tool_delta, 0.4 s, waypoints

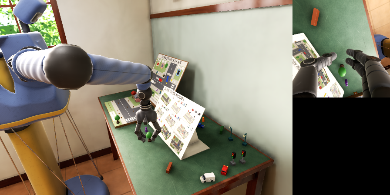R -46 595 832, -2 100 0, -99 -2 12, 27, tips 0 -26 177, 15 24 178, -15 24 178. Base. Camera 702, -4 39 92, 100 10 0

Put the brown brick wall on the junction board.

R620395549502499534499t500500500i500500500m500500500 B500500500
